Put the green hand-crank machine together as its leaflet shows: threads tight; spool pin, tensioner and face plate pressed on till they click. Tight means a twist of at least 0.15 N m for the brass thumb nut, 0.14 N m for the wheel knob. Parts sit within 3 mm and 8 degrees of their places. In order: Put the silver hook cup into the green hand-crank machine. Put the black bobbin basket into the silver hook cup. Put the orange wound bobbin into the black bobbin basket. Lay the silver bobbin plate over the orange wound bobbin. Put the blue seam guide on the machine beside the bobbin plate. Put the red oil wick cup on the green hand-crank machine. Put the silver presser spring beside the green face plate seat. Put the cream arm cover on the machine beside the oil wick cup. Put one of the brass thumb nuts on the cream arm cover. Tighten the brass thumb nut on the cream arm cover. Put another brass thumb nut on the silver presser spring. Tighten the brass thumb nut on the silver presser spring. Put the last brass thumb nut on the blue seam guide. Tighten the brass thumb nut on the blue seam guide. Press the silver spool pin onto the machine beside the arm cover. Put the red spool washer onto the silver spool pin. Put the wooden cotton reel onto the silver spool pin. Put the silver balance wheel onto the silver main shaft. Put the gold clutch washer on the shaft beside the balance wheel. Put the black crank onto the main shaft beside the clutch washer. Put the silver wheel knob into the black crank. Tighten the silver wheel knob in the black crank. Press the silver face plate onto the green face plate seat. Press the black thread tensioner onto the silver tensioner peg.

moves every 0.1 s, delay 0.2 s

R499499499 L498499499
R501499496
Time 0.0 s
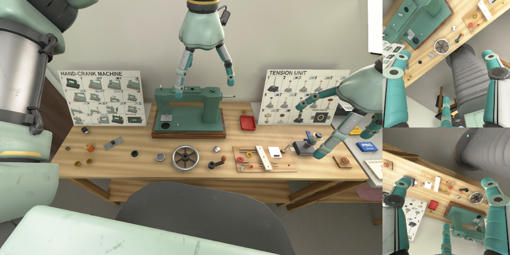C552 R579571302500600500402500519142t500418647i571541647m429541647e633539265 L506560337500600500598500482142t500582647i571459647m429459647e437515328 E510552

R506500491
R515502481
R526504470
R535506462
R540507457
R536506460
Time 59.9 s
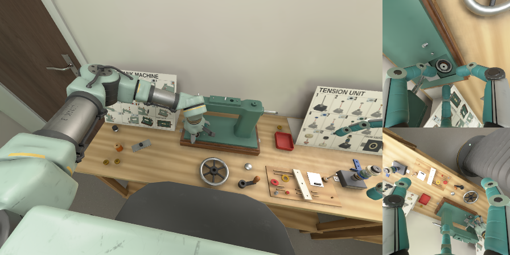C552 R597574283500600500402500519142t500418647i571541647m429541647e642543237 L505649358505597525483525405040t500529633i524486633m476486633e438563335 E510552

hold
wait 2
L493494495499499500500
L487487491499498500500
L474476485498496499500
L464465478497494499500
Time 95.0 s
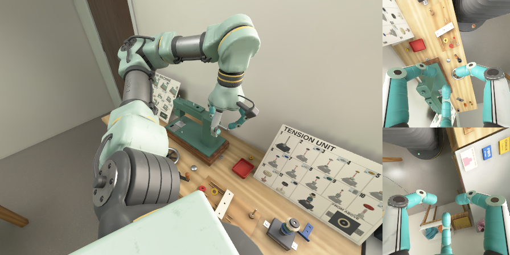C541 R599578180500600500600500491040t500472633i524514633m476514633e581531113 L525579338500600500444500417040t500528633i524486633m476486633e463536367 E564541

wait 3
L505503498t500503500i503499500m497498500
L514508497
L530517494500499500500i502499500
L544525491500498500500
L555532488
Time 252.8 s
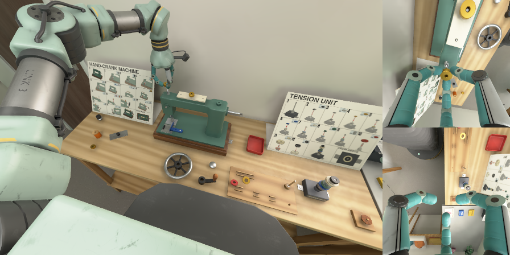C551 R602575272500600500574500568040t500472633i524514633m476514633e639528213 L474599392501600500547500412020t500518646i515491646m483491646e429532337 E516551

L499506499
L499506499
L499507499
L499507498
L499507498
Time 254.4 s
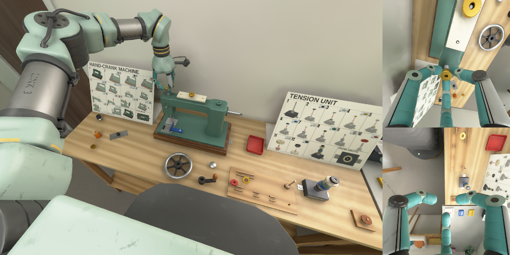C551 R602575272500600500574500568040t500472633i524514633m476514633e639528214 L474604392501600500546500411020t500517646i515492646m484491646e429535338 E516551

L498499499500528500500t500501500i501500500m500499500
L498499499500509500500t500502500i503500500m499498500
L498499498500484500500t500503500i503499500m498497500
L499500498500457500500t500503500i503499500m497498500
L499500498500439499500m498499500
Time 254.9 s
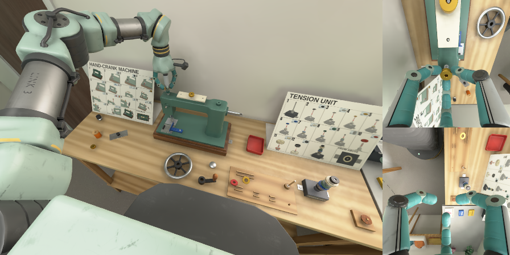C551 R602575272500600500574500568040t500472633i524514633m476514633e639528214 L474604392501600500522500402023t500520647i517490646m482490646e429535338 E516551

L499500499500429499500t500502500
L499500499500425500500i501499500
L498500499499423500500
L499500499499423500500
L499500498500422500500
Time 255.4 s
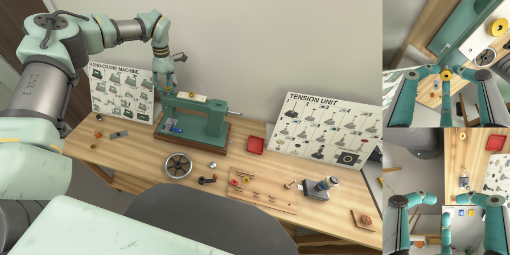C551 R602575272500600500574500568040t500472633i524514633m476514633e639528213 L474604392501600500587499450029t500523647i520489647m480489646e428536338 E516551

L498500498500422500500
L498500498500422500500
L499499499500422500500
L499499499499422500500
L500499499499422500500
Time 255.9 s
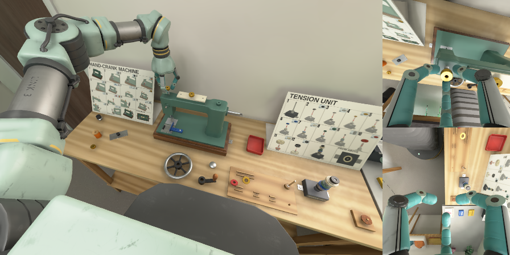C551 R602575272500600500574500568040t500472633i524514633m476514633e639528213 L474605392501600500587499550030t500523647i520488647m480489646e427538338 E516551

L499499499499423500500
L499499499500423500500
L499499498500423500500
L499499498500422500500
L499499498499422500500
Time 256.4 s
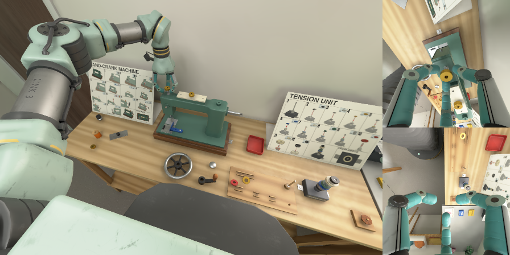C551 R602575272500600500574500568040t500472633i524514633m476514633e639528213 L474605392501600500501500600030t500523647i520488647m480489646e427540338 E516551

L499499499499422500500
L499499499499422500500
L499499499500422500500
L499498499500422500500
L499499499500422500500
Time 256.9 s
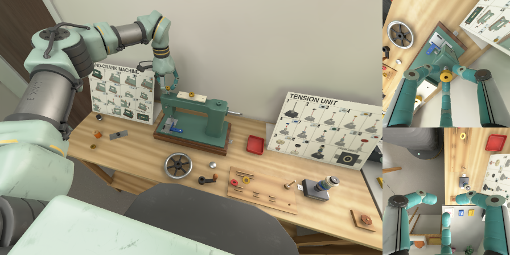C551 R602575272500600500574500568040t500472633i524514633m476514633e639528213 L474605392500600500414501551030t500523647i520488647m480489646e427542338 E516551

L499499499499423500500
L499499498499424500500t500496500i497502500m503502500
L499499499499431500500t500495500i496502500m504502500
L499499498500444500500t500495500i496502500m504502500
L499499499500475500500t500495500i496503500m504502500
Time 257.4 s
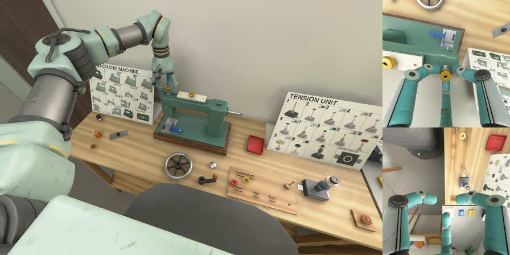C551 R602575272500600500574500568040t500472633i524514633m476514633e639528213 L474605392501600499412500452026t500521647i519489647m482489646e427545339 E516551

L499498498500508500500t500499500i499500500m502501500
L499499499500540500500t500495498i493503497m506504497
L499499499501560500500t500490495i487507493m512508493
L499499499501571500500t500487493i484511490m516510490
L499498499501575500500m516509491
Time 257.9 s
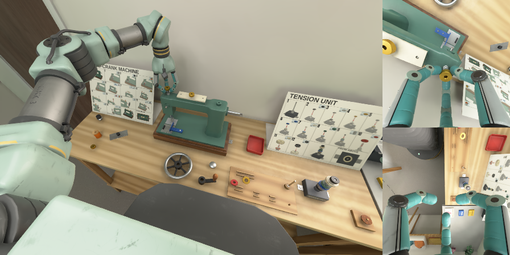C551 R602575272500600500574500568040t500472633i524514633m476514633e639528213 L474605392500600499418500443020t500517647i516490647m484491647e427546339 E516551

L499497498500577500500m516508491
L499497499500578500500
L499497498500578499500i486510492
L499497498501578499500
L499497498501578499500
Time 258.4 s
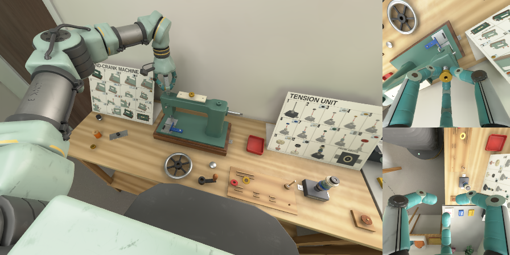C551 R602575272500600500574500568040t500472633i524514633m476514633e639528213 L474605391500600500408500540018t500517646i515490646m484492646e427543338 E516551

L499497498501578500500
L499497498501577500500
L499497498501577500500m517507491
L499497498501578500500
L499497498501578500500
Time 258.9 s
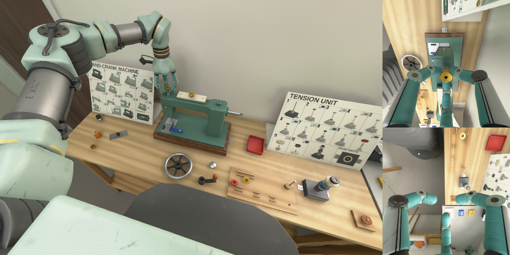C551 R602575272500600500574500568040t500472633i524514633m476514633e639528213 L474605391500600500488500599018t500517646i515491646m484492646e427540338 E516551

L498497498501578500500
L498497498500578500500
L498497498500578500500
L498497498500578500500
L498497499501577499500
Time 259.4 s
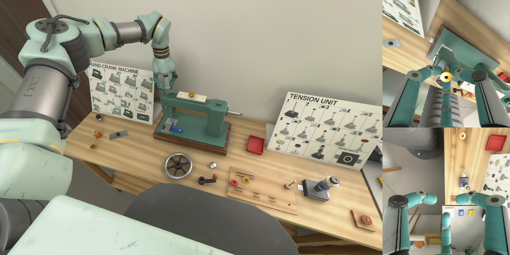C551 R602575272500600500574500568040t500472633i524514633m476514633e639528213 L474605391501600500580499560018t500517646i515491646m485492646e427538337 E516551

L498497499501577499500
L498497499501578499500
L498497499501578500500
L498497499501578500500
L498497499501576500500
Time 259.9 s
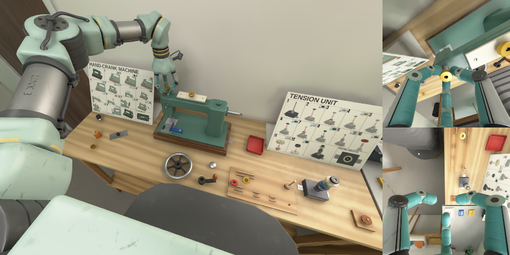C551 R602575272500600500574500568040t500472633i524514633m476514633e639528213 L474605391501600500592499462018t500517646i515491646m485492646e428536337 E516551

L499497499501569500500i486510492m516506492
L499497499500558500500
L499497499500539500500
L499497499500522500500
hold
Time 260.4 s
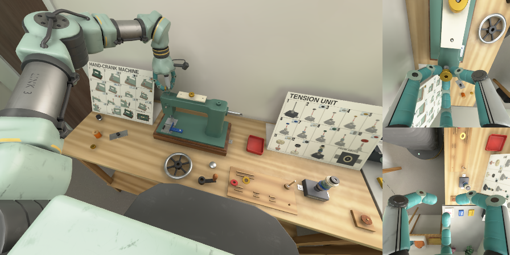C551 R602575272500600500574500568040t500472633i524514633m476514633e639528213 L474605392501600500525499403019t500517646i516492646m486491646e428535337 E516551

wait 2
Li485509491m514508492
Lt500490496i488507494m511506495
Lt500497498i496502498m504502498
L499498498500497500500t500501500i501500500m500499500
L499498498500485500500t500502500i502499500m499499500
L499498498500469500500t500503500i503498500m498498500
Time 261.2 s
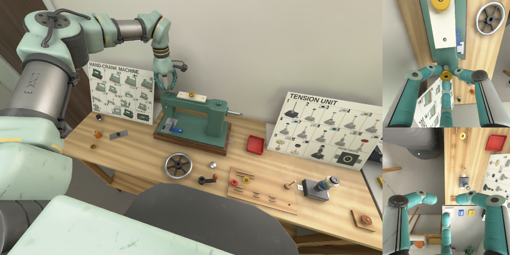C551 R602575272500600500574500568040t500472633i524514633m476514633e639528213 L474605392501600500512499401019t500518647i516492646m485491646e429535337 E516551

L499499498500451500500m497498500
L499500498500437500500
L499500498500429500500t500501500i501499500
L499499499499425500500t500501500m499500500
L499499499499423500500t500501500m499500500
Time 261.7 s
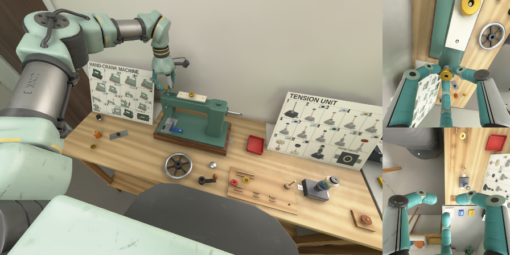C551 R602575272500600500574500568040t500472633i524514633m476514633e639528213 L474605392501600500552500415027t500522647i520490647m482489646e428535338 E516551

L498499499500422500500t500501500i500499500m499500500
L499499498500422500500m499500500
L499498498500422500500
L499499498500423500500
L499499499500423500500
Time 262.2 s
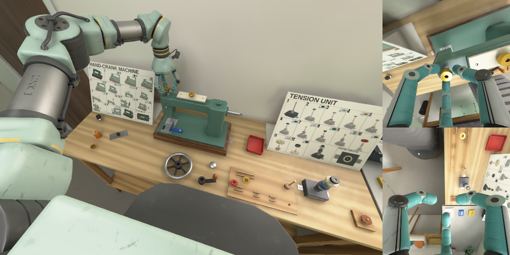C551 R602575272500600500574500568040t500472633i524514633m476514633e639528213 L474605392501600500600499500030t500523647i520489647m480488647e428537338 E516551

L499499499500423500500
L499499499500422500500
L499499499499422500500
L499499498499422500500
L499499499499422500500
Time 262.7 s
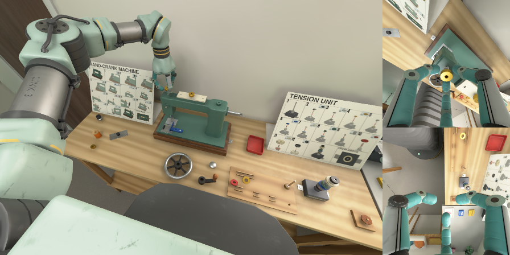C551 R602575272500600500574500568040t500472633i524514633m476514633e639528213 L474605392500600501551499586030t500523647i520488647m480488647e427538338 E516551

L499498498500422500500
L498498499500422500500
L499498499500423500500
L499499499500423500500
L499499499499423500500
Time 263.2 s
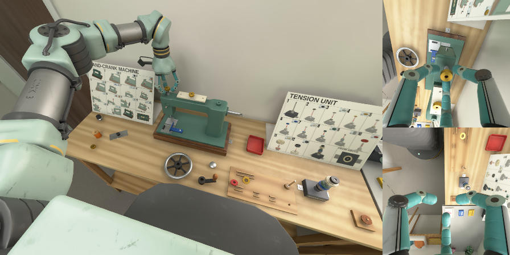C551 R602575272500600500574500568040t500472633i524514633m476514633e639528213 L474604392500600500451500587030t500523647i520488647m480488647e427540338 E516551

L499499499499422500500
L499499498499422500500
L499499498500422500500
L499499498500424500500t500496500i496502500m503502500
L499499499500432500500t500495500i496503500m504503500
